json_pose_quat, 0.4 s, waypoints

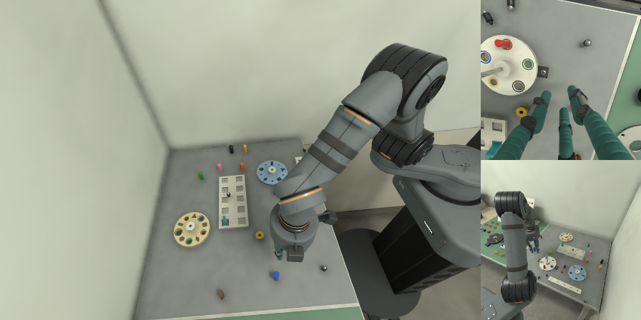R 512 119 71, -1 0 -100, -79 61 0, 34. Base. Camera 597 338 711, 3 -67 -74, -100 5 -9
{"arm": {"position": [0.512, 0.119, 0.071], "rotation": [0.004, 0.443, -0.896, 0.000], "gripper": 0.034}, "base": [0.000, 0.000, 0.000]}

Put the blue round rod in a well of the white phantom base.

{"arm": {"position": [0.549, 0.163, 0.062], "rotation": [-0.001, 0.444, -0.896, 0.001]}}
